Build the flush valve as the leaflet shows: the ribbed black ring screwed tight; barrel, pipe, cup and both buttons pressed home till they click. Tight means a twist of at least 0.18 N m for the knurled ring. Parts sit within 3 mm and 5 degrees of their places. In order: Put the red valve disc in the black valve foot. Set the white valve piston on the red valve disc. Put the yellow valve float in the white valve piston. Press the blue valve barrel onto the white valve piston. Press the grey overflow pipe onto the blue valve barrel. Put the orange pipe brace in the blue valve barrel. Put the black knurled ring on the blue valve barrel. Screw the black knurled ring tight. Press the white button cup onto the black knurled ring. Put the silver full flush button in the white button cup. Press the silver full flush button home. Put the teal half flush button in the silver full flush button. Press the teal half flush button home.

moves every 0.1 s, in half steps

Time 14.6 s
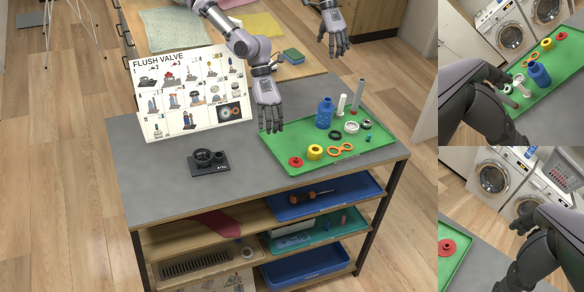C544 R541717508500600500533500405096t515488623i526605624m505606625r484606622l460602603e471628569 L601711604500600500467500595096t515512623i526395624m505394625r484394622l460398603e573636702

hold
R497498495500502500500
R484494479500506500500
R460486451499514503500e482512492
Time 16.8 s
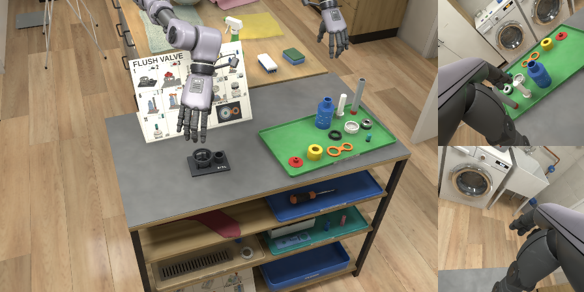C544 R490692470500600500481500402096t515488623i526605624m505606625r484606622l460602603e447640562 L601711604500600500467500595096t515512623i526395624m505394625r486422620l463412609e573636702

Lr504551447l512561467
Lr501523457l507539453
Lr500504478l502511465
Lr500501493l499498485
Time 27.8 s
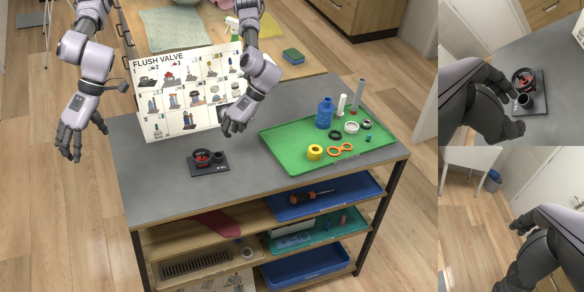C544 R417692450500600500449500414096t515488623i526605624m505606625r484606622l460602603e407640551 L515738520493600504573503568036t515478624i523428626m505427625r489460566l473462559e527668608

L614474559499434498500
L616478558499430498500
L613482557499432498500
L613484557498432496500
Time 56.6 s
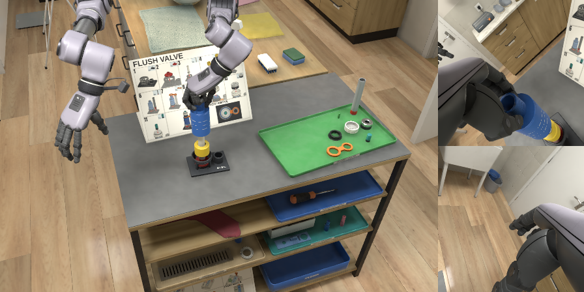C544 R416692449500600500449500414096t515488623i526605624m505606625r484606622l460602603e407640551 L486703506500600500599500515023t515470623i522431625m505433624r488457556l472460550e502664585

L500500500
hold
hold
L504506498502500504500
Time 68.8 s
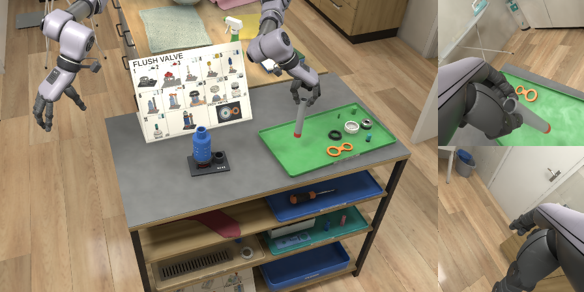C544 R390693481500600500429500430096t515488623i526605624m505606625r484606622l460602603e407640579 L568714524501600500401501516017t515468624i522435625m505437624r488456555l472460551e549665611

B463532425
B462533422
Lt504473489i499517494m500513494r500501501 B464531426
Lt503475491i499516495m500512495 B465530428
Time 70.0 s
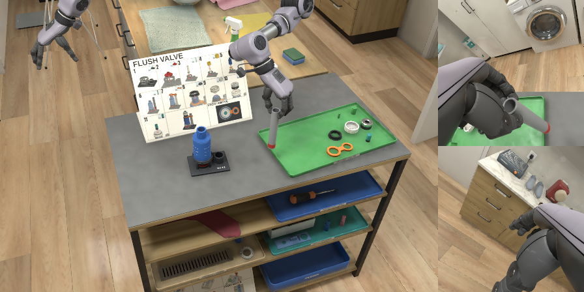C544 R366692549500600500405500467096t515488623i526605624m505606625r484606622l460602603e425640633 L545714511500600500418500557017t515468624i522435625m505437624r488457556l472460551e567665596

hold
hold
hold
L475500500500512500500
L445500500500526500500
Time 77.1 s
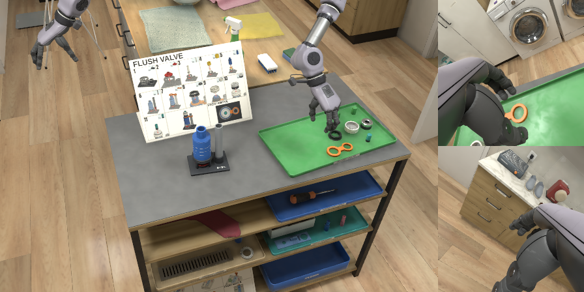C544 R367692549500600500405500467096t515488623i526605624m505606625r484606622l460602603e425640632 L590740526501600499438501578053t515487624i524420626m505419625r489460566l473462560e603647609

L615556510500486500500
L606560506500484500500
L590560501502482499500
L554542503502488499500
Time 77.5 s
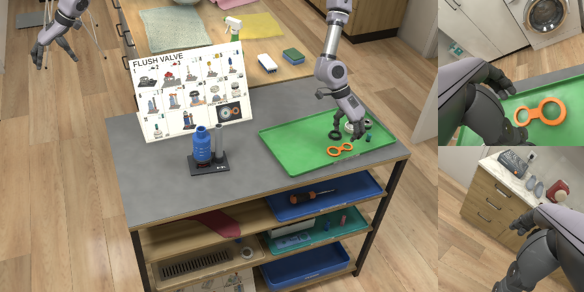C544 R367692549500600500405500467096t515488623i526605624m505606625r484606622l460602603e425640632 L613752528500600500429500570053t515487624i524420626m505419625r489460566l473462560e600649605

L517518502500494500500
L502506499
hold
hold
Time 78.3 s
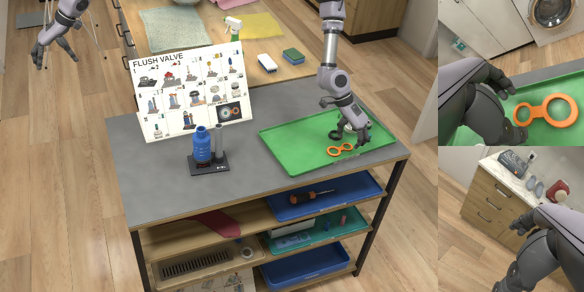C544 R366692549500600500405500467096t515488623i526605624m505606625r484606622l460602603e425640632 L616761528501600500427500568051t515486624i523420626m505419625r489460566l473462560e591655602

L498534501
L500516500t500496500i500503500m500503500r500500499l500500499
Lt500499500i500502500m500501500r500499500l500499500
Li500501500
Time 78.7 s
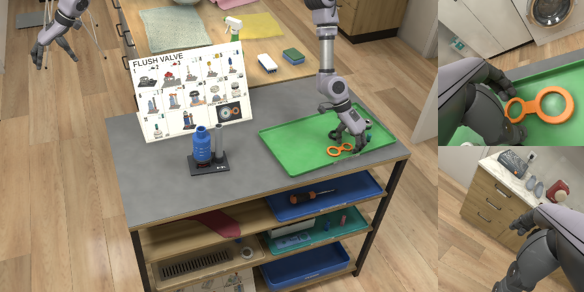C544 R367693549500600500405500467096t515488623i526605624m505606625r484606622l460602603e425640632 L615765528501600500427500568048t514485624i523422626m505422625r489459566l473462559e586658599

Lt501493500i500503500m500502500r500500499l500500499
Lt501488499i500506499m500505499r500500497l500500497
Lt501487498
Lt501488498i500506499m500505499r500500497l500500498
Lt501491499i500505500m500505500r500500497l500500498
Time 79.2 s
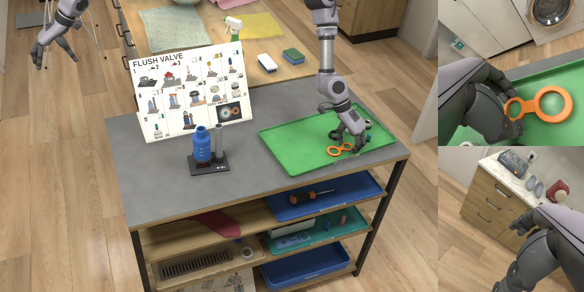C544 R366693549500600500405500467096t515488623i526605624m505606625r484606622l460602603e425640632 L615765528500600500427500568034t515476623i523427625m505426624r489460563l473462556e586658599

Ll500500498
Lt501492499i500505499r500500497l500500498
L499500503t501490498i500506499m500505499l500499498
L499486503r500499497l500499498
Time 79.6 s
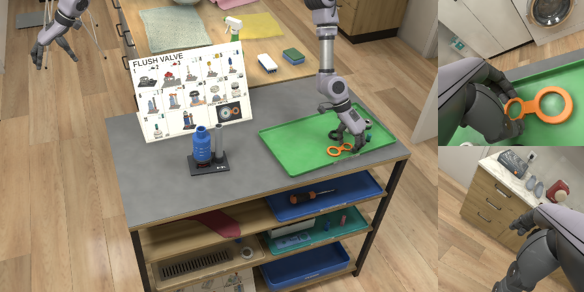C544 R366692549500600500405500467096t515488623i526605624m505606625r484606622l460602603e425640632 L615765528500600500427500568033t515476624i523428625m505428625r489459559l473462554e586658599

L496468502t501492499m500504499l500499498
L477450495t501494499i500504499m500503499r500499498l500499498
L449438489t501493499r500499499
L420430487t501491498r500499499l500499499
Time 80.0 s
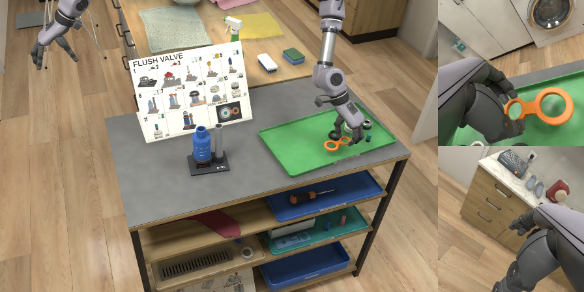C544 R367692549500600500405500467096t515488623i526605624m505606625r484606622l460602603e425640632 L610755527501600500427501568033t515476624i523429625m505428625r488458557l472461551e595652605

L406426485500502500500t501490498i500505499m500504499r500499499
L395430482
L390434482502504499500t501489498i500506499
L389440480503504501500
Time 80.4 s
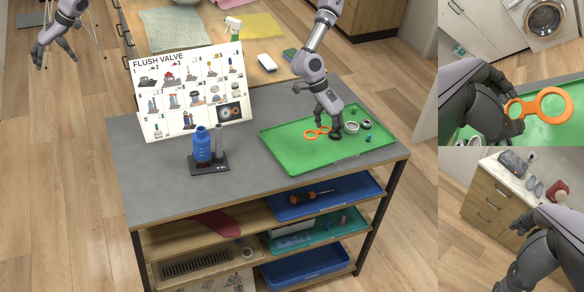C544 R366692549500600500405500467096t515488623i526605624m505606625r484606622l460602603e425640632 L588740523502600500428501569032t515476624i523429625m505428625r488457556l472460551e598651607

L388444481501504502500
L384448479500506500500
L380454481500506500500
L380460481502506499500
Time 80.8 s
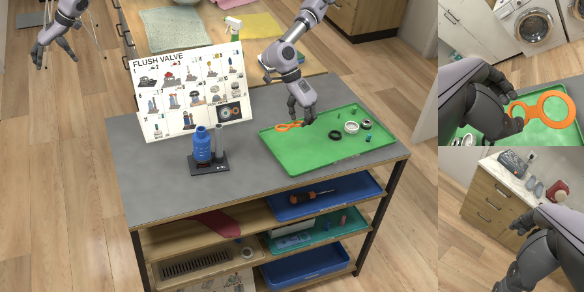C544 R366692549500600500405500467096t515488623i526605624m505606625r484606622l460602603e425640632 L563728519501600500431501572022t516469623i522433624m505431624r488457556l472460551e586659606

L379464482502506499500t500495499i500504500m500504500
L376468481500508500500m500504500
L386476482500508500500t499506502i500498501m500500501r500503510l501502508
L431486490t499504502i500500501m500502501
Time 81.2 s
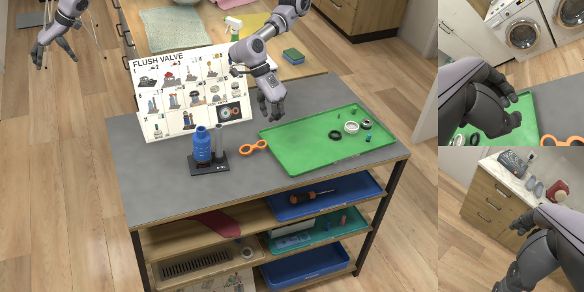C544 R366692549500600500405500467096t515488623i526605624m505606625r484606622l460602603e425640632 L537721515502600500435501576015t516466622i522436624m505435624r488458558l472461552e563667605

L478496496i500501501m500503501
hold
Lt500498500i500501500m500501500
Lt500501500
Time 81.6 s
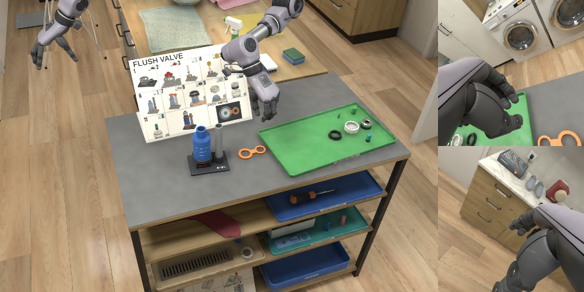C544 R366692549500600500405500467096t515488623i526605624m505606625r484606622l460602603e425640632 L534721515502600500435501576016t515469624i522437625m505437625r489460566l473462559e560668604

L500500500t500499500i500501500m500501500
L499508503500504500500m500501500
L503530510500512500500t500506500i501494500m500494500
L506558519500520500500t500515501i501486501m500485501
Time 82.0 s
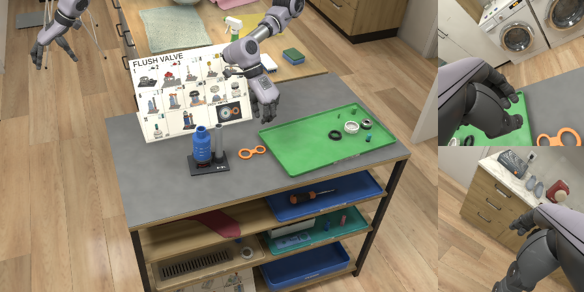C544 R366692549500600500405500467096t515488623i526605624m505606625r484606622l460602603e425640632 L535725516502600500440501580021t515471624i522434625m505435625r489460566l473462559e560668606

L509584529501528502500t500518500i502483500m500482500
L509602534499532503500
L511608533499528503500t500507500
L509604529499522503500
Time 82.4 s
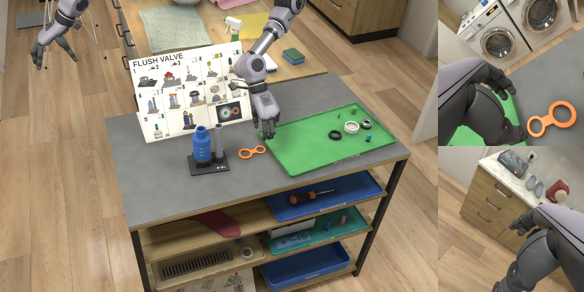C544 R366693549500600500405500467096t515488623i526605624m505606625r484606622l460602603e425640632 L537747523501600501458500591052t515487624i524419625m505419625r489460566l473462559e562668612

L505580518499512503500
L503556510
L501524502
hold
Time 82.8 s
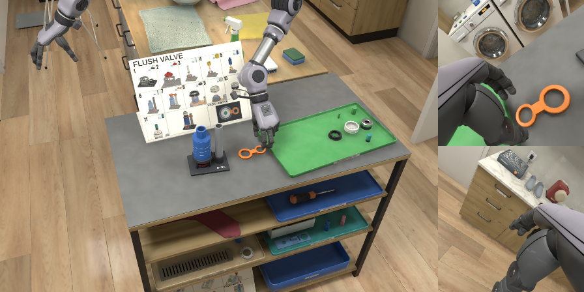C544 R366692549500600500405500467096t515488623i526605624m505606625r484606622l460602603e425640632 L537757525500600500461500592053t515487625i524419625m505419625r489460566l473462559e560668611

hold
hold
L500526500t500498500i500502500m500503500
L500550500t500494499m500502500
L498548501t500497500i500501500m500501500
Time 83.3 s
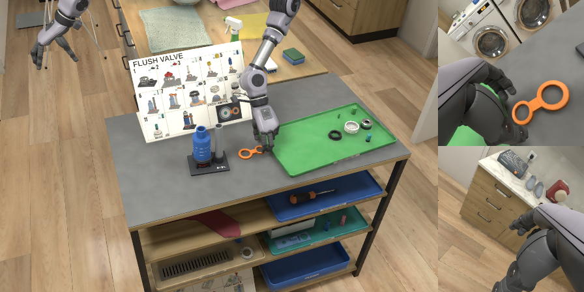C544 R366692549500600500405500467096t515488623i526605624m505606625r484606622l460602603e425640632 L537762525500600500461500592050t515485624i523421625m505421625r489460566l473462559e557669609

L500532500t500499500
L500516500t500496500i500503500m500503500
Lt500499500i500501500m500501500
Lt501497500i500501500m500501500
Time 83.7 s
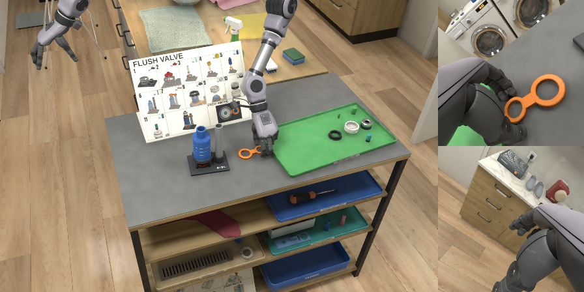C544 R367692549500600500405500467096t515488623i526605624m505606625r484606622l460602603e425640632 L537766525500600500461500592047t514484624i523422625m505422625r489460566l473462559e555669606

Lt501491499i500504500m500503500r500499498l500500499
Lt502485498i499507499m500506499r500500497l500500497
Lt502485497i499508499m500507498
Lt501489498i499508499m500507499r500500497
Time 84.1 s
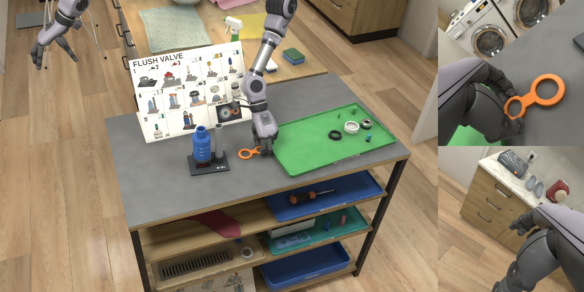C544 R366692549500600500405500467096t515488623i526605624m505606625r484606622l460602603e425640632 L537766525500600500461500592033t516474623i523425625m505427624r489460563l473462556e555669606

Lt500491498i499508499m500506499r500500497l500500498
Ll500500498
Lt501490498i499508499r500500497l500500498
L501498502t501489498m500505499l500499498
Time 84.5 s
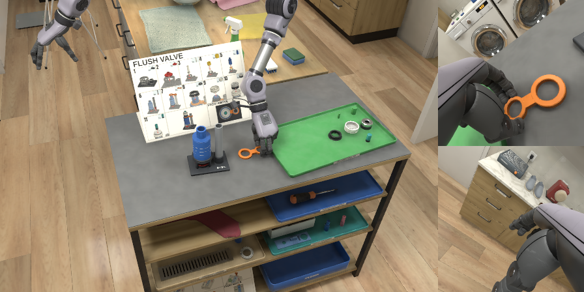C544 R366692549500600500405500467096t515488623i526605624m505606625r484606622l460602603e425640632 L537766525500600500461500592032t515475623i523427625m505428625r489460559l473462554e555669606

L501476502r500499497l500499498
L500448500500502500500t501491498i500506499l500499498
L496414500t501493499i500505500m500503500r500499498l500499498
L489388501500504500500t501491498i500505499r500499499
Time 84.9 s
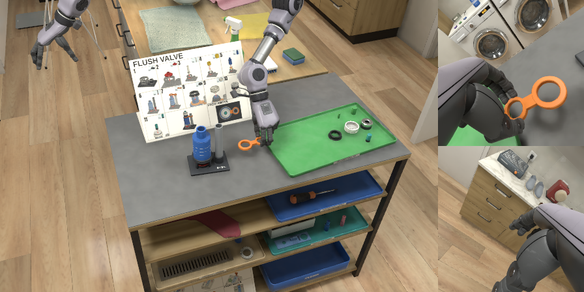C544 R366692549500600500405500467096t515488623i526605624m505606625r484606622l460602603e425640632 L536752525500600500462500592031t515474624i523428625m505429625r488459557l472461552e560668612

L479380500500508500500t501489498i500506499m500504499r500499499l500499499
L473380496502510499500t501490498i499507499m500506499r500498499
L460386490502510499500m500506499
L448398485502510499500t499507502i500498501m500500501r500502510l501502509
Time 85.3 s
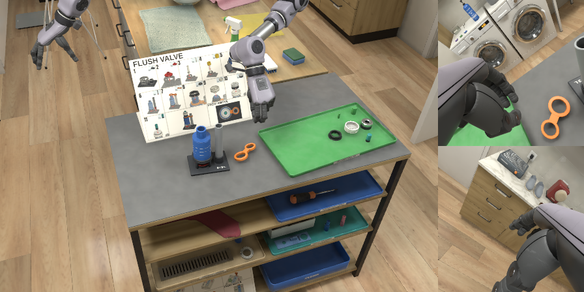C544 R367693549500600500405500467096t515488623i526605624m505606625r484606622l460602603e425640632 L529727524500600500468500595010t516462621i522436624m505436624r488457556l472460551e566667616

L437420477502510499500t499506503i500499501m500501501
L456456483502508499500i500501501m500502501
L483486493l500500502
L500500500500500500500t500499500i500501500m500501500
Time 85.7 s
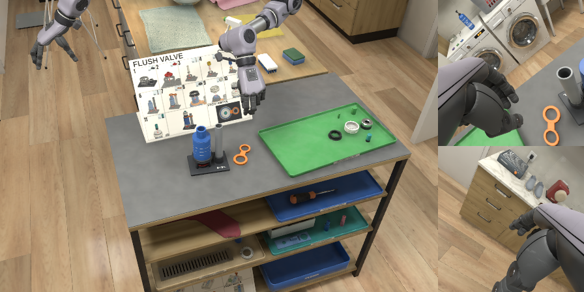C544 R367692549500600500405500467096t515488623i526605624m505606625r484606622l460602603e425640632 L522719521501600501473499596016t515468624i522436625m505437625r489460566l473462560e560668614

Lt501492498i500503499m500502499r500500499l500500499
Lt500501500i500502500m500501500r500501500l500501500
Lt500502500
Lm500500501r500500501 B502501500
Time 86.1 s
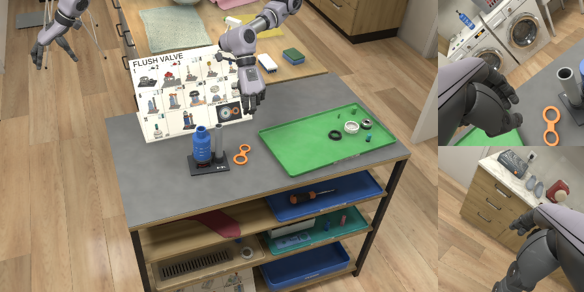C544 R366692549500600500405500467096t515488623i526605624m505606625r484606622l460602603e425640632 L522719521500600501472499596014t515468624i522438625m505438625r489460566l473463560e560668613

B510505500
B520510500
B524511500
B517508500
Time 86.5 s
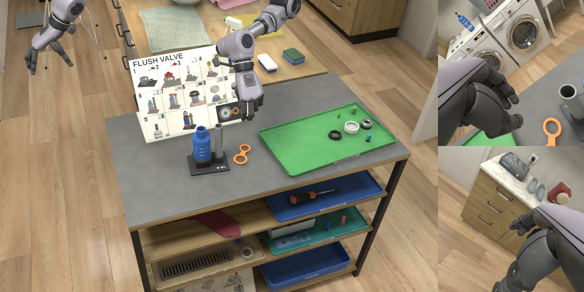C544 R364692540500600500406500467096t515488623i526605624m505606625r484606622l460602603e423640625 L520718512500600501472500596015t515469624i522438625m505438625r489460566l473463560e558668606

hold
hold
hold
hold
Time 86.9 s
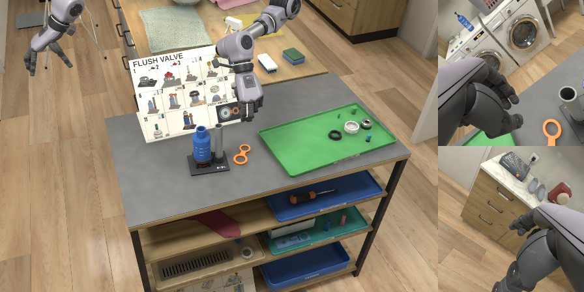C544 R364692540500600500405500467096t515488623i526605624m505606625r484606622l460602603e422640623 L520719512500600501472499596015t515469624i522438625m505438625r489460566l473463560e557668604

hold
L501504502500498500500t500501500i500499500m500499500
L505526513500482500500t500504500i500495500m500495500
L508554527500464500500t500508500i501492500m500492500
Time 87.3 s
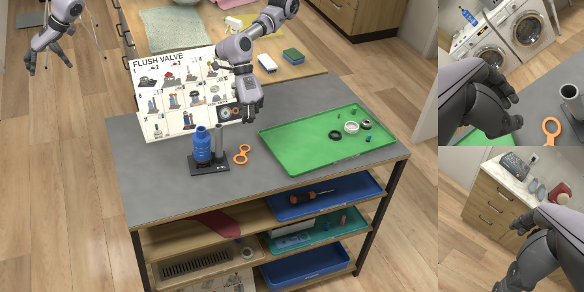C544 R364692540500600500405500467096t515488623i526605624m505606625r484606622l460602603e422640623 L521722514500600501464499593020t515471624i522436625m505435625r489460566l473463560e556669605

L510584540500444500500t500510500i501490500m500490500
L510602544498430501500t500511500i501489500m500489500
L509612543497422499500t500511500i501489500m500489500
L506608536499424498500t500509500i501492500m500492500
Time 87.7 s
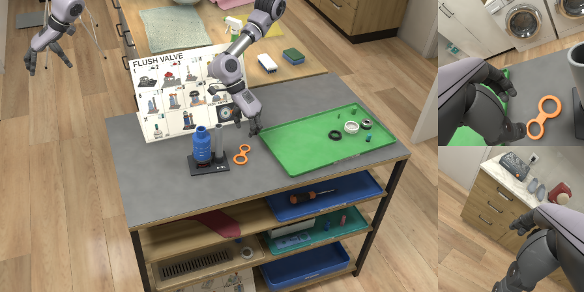C544 R364693540500600500405500467096t515488623i526605624m505606625r484606622l460602603e423640623 L523745523500600500422500562046t515484624i523422625m505422625r489460566l473463560e545670606

L503588523499440498500
L503562514499458498500l500499500
L502534508500478500500
hold
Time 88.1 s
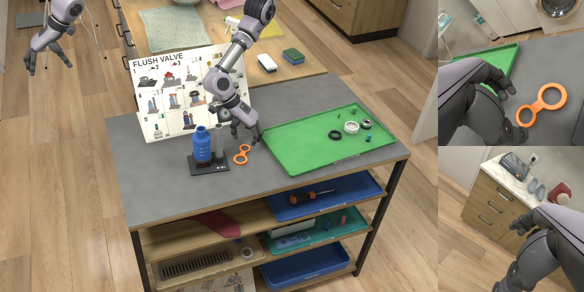C544 R364692540500600500405500467096t515488623i526605624m505606625r484606622l460602603e423640623 L523757526500600500408500539053t515487624i524420625m505419625r489460566l473462560e535669599

hold
L500498500500500500500
L500504500t500497500i500502500m500502500
L500528500t500496500r500500499
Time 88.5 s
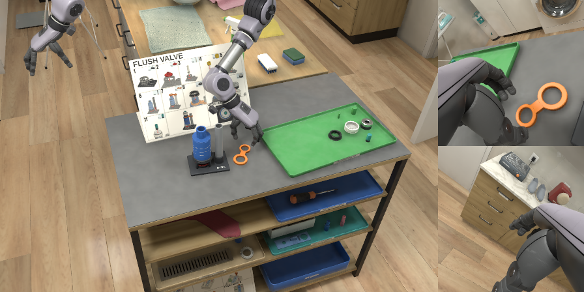C544 R364692540500600500405500467096t515488623i526605624m505606625r484606622l460602603e422640623 L523757526500600500408500539051t515486624i523420625m505420625r489460566l473462560e535669598

L499548498502502499500t500491500i500504500m500504499r500500497l500500498
L499546498t500498500i500502500m500502500r500500499l500501500
L500532500t500497500i500502500m500502500
L501518502t500502500r500500502l500500501
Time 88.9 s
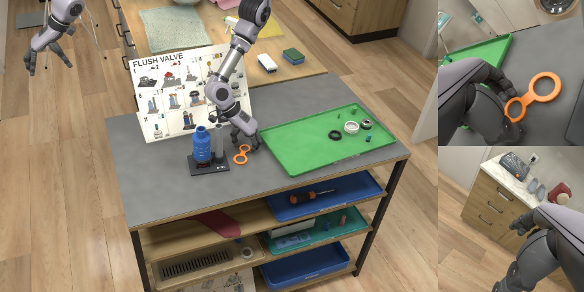C544 R364692540500600500405500467096t515488623i526605624m505606625r484606622l460602603e423640623 L523766526501600500408501540044t515482624i523423625m505423625r489460565l473463560e530668593

hold
hold
Lt501500500i500501500m500501500
Lt501496500i500505500m500505500
hold
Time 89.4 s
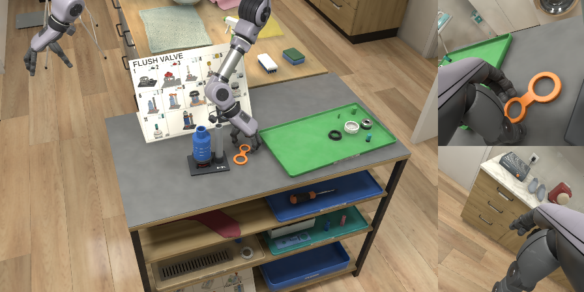C544 R364692540500600500405500467096t515488623i526605624m505606625r484606622l460602603e422640623 L523766526501600500408500540041t515482624i523425625m505426625r489460566l473462560e530668592

Lm500505500
Lt500496500i500503500m500502500
Lt500499500i500501500
Lt501493499i500504499m500503499r500500498l500500499
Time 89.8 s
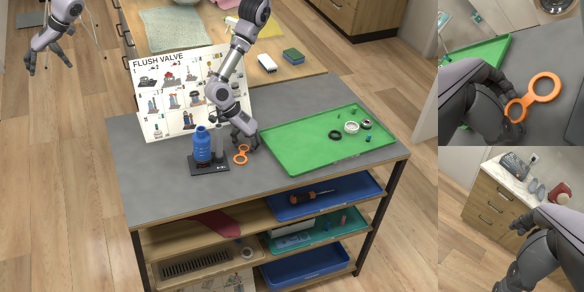C544 R364692540500600500405500467096t515488623i526605624m505606625r484606622l460602603e422640623 L523766526500600500408500540037t514481624i523428625m505429625r489460566l473462560e530668592

Lt501487498i499506499m500506498r500500497l500500497
Lt502485497i499507499m500507498
L503502501500500500500r500500497
Lt501486497i500505499r500500497l500500498
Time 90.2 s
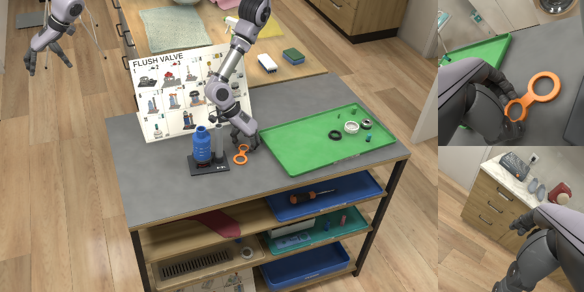C544 R364692540500600500405500467096t515488623i526605624m505606625r484606622l460602603e422640623 L523766526500600500408500540032t515478624i522431625m505431625r489460562l473462557e530668592

Lt501486498m500506498l500500498
Lt501487498r500500497l500500498
L501498502l500500498
L501476502
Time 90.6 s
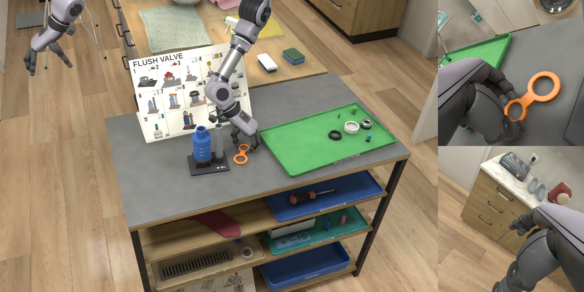C544 R364692540500600500405500467096t515488623i526605624m505606625r484606622l460602603e422640623 L523765526500600500408500540032t515478624i522431625m505431625r489460559l473462554e530668593

L502448499t501489498m500505499r500499497l500499498
L510414490500504500500t501490498i500504499l500499498
L517390477500510500500t501489498
L520382466500522500500t501487497i500505499m500506498r500499499l500499498
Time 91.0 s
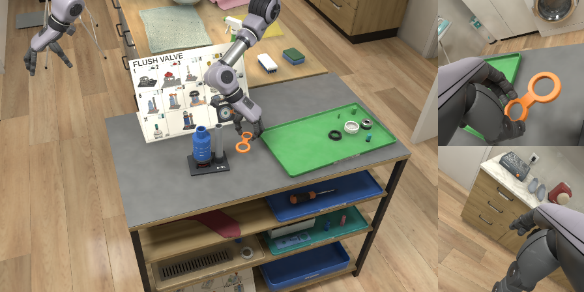C544 R364692540500600500405500467096t515488623i526605624m505606625r484606622l460602603e422640623 L525746523500600500411500545032t515478624i523430625m505431625r488459557l473461552e539670600

L517382456500534500500i500506499m500507498r500498499
L503392451502548499500t501486497i499507499m500508498l500499499
L487404450502558499500l500499500
L464424456501562502500
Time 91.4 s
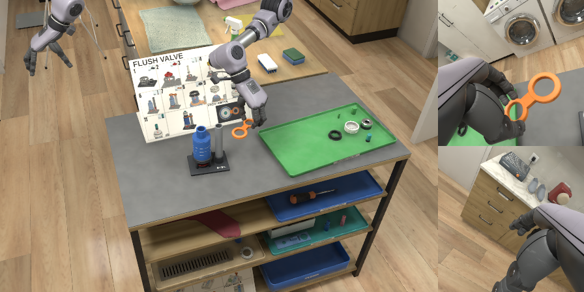C544 R364692540500600500405500467096t515488623i526605624m505606625r484606622l460602603e422640623 L524724512500600501433499574032t515478624i522431625m505431625r488457556l472460551e550669601

L446450468501564502500
L420470478501570502500
L403486489501572502500
L410504497500564500500
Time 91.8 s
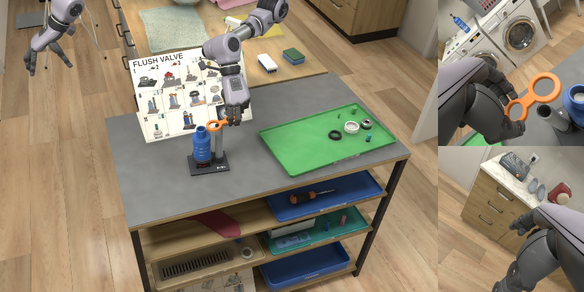C544 R364692540500600500405500467096t515488623i526605624m505606625r484606622l460602603e422640623 L507718508501600502479498598032t515478624i522431625m505431625r488457556l472460551e546670601

L431516503500550500500
L462514502499526503500
L487506500499510503500
Lt500488498i500505499m500506498
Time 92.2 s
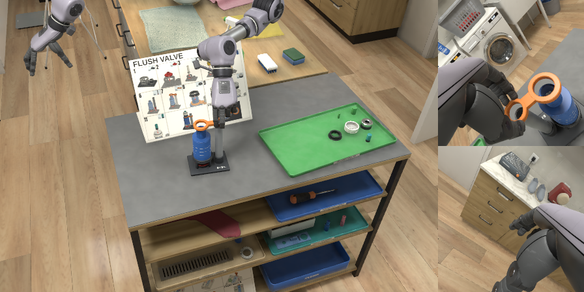C544 R364692540500600500405500467096t515488623i526605624m505606625r484606622l460602603e422640623 L500720509501600502496498600032t515478624i522431625m505431625r488457556l472460551e542670601

Lt500491498i500504499m500505498
L500502500501498502500
L501508502501498506500
L501514502502500508500t501490498m500505499
